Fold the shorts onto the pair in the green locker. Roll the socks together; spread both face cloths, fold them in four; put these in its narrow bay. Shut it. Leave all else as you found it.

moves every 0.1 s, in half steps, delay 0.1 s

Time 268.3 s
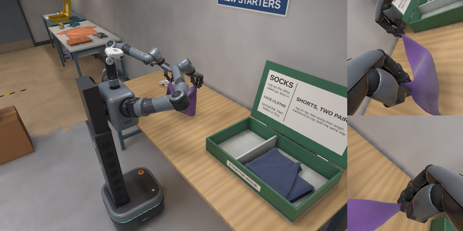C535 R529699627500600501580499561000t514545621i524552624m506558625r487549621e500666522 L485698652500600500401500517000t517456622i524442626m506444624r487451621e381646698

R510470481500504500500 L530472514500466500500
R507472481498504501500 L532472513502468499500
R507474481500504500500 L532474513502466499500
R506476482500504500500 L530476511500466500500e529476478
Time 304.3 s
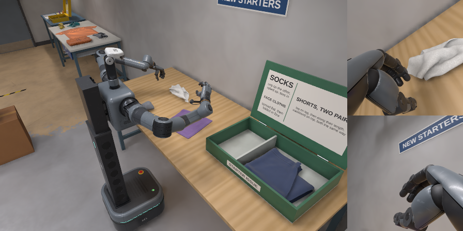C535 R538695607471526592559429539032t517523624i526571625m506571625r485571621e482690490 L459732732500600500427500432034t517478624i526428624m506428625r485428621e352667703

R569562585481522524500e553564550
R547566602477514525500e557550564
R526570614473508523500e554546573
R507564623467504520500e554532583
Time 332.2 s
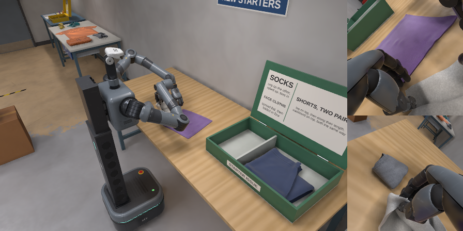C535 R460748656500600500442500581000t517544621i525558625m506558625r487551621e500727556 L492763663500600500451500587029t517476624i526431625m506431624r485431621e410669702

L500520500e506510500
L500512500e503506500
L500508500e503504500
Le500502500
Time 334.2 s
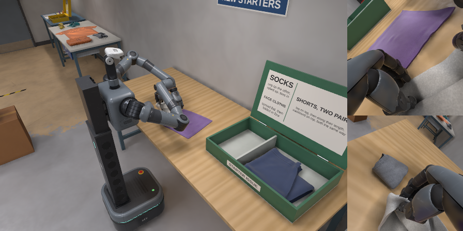C535 R460748656500600500442500581000t517544621i525558625m506558625r487551621e500727556 L492769663500600500452501588027t517475624i525432625m506432624r486432621e411671703

Lt502479494i499511497m500505498
R500500500 Lt502482494i499510497m500506498r500502500
Lt502485494i499509497m500506498r500503500
Lt501492497i500506498m500504499
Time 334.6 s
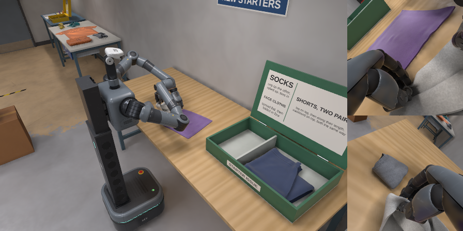C535 R460748656500600500442500581000t517544621i525558625m506558625r487551621e500727556 L492769663500600500452501588002t518458619i525441622m506438622r486437621e411672703

L498504501t501495499i500505499m500502501r500503500
Lt500500501i500503500m500500502
L500504500t500503501i500502500r500502500
L500506500501500502500t500503502i500502500r500503500
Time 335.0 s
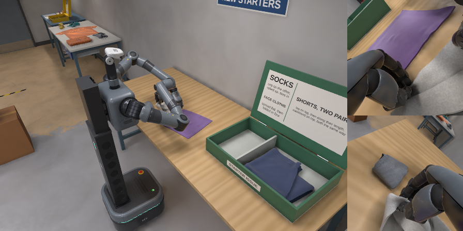C535 R460748656500600500442500581000t517544621i525558625m506558625r487551621e500727556 L492769663501600499452501588001t517457620i525441623m506440623r486440621e411672703

Lt500503502i500501501
Lt500500501i500501500
Lt501492498i500505499m500502500r500501500
Lt502485494i499509497m500504499r500502500
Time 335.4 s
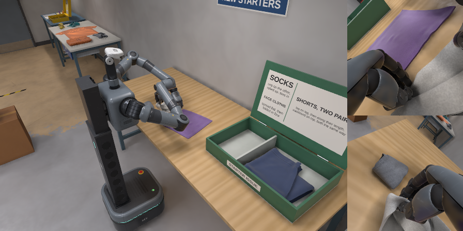C535 R460748656500600500442500581000t517544621i525558625m506558625r487551621e500727556 L492769663500600500452500588003t517460622i525442623m506441623r487443621e411672702

L498504501t503478490i499514495m500507498
Lt504475487i499517493m500508497
L498506501t505472484i498520491m500509497r500501500
Lt505473484i498521490m500508496r500502500
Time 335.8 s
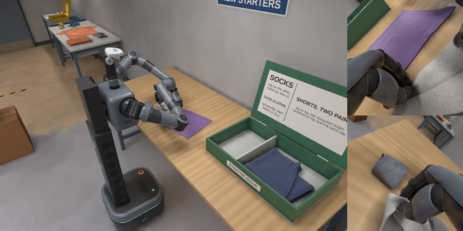C535 R460748656500600500442500581000t517544621i525558625m506558625r487551621e500727556 L492769663500600500452500588000t517452619i524442624m506445622r487445621e411672702

Lt505480487i498519491m500507497
Lt505480488r500502500
hold
L500506503m500507497r500501500
Lt506479487i498520491r500501500
hold
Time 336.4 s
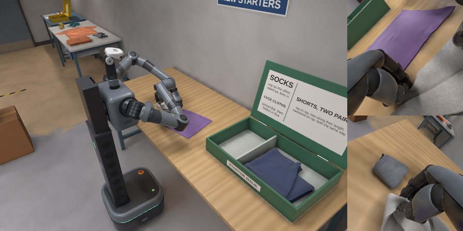C535 R460748656500600500442500581000t517544621i525558625m506558625r487551621e500727556 L492769663500600500452500588000t516448617i524446624m506447622r487448621e411672703

Lm500508497
Lr500501500
L498504501t506478487i498520490
L500496503
L500486503t506478486m500508496
L500472503t506477486i498521490r500501500
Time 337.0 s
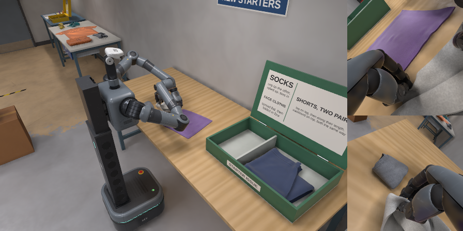C535 R460748656500600500442500581000t517544621i525558625m506558625r487551621e500727556 L492768663500600500452500588000t516447618i524445624m506447622r487449621e411671703

L500460506m500509496
L501456507500498500500i498522489
L501458510e487476498
L501474507e495482497
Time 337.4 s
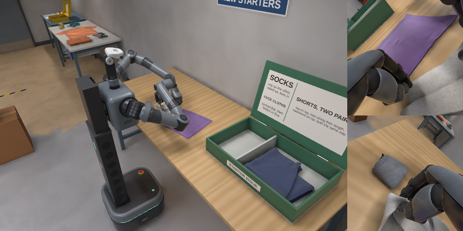C535 R460748656500600500442500581000t517544621i525558625m506558625r487551621e500727556 L492759665500600500451500587000t516447618i524445624m506447623r487450621e408667703

Le497494500
Lr500499500
Lt505478485i498522489m500509496
L499502498t504482488i498519491m500508497
L500508494500498500500t502492494i499512495m500504499r500497500
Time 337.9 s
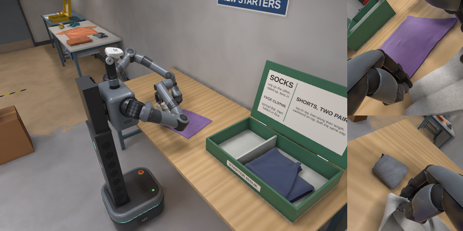C535 R460748656500600500442500581000t517544621i525558625m506558625r487551621e500727556 L492758665500600500451500587000t516447618i524445624m506447623r487449621e407666703

L501514492t500510501i500501500m500497501r499494500
L499516490500496500500t499520504i501494502m500492502r499492500
L499516490t498520504i501492502m500491503
L499514490500496500500t498516503i501492501m500492502r500495500
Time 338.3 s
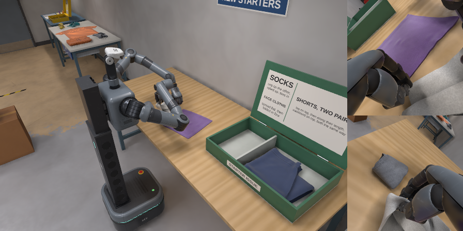C535 R460748656500600500442500581000t517544621i525558625m506558625r487551621e500727556 L492761664500600500449500586000t516459620i524442625m506443624r486442621e409667702

L499514490t500508501m500495500r500496500
L501516489500498500500t501504501i500497500r500496500
L499516490500496500500t501504502i500497500m500496500r500495500
L499516490i500498499
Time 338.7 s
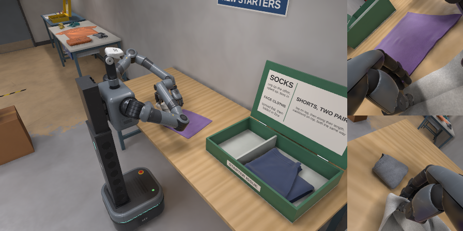C535 R460748656500600500442500581000t517544621i525558625m506558625r487551621e500727556 L492764662499600500447500585019t516471622i525435626m506436625r486437621e410668702

L499514493502498499500t500503501i500497499m500496500r500496500
L496508498500498500500
L494502505t501503500i500497500m500497500r500497500
L494500508m500497500r500497500
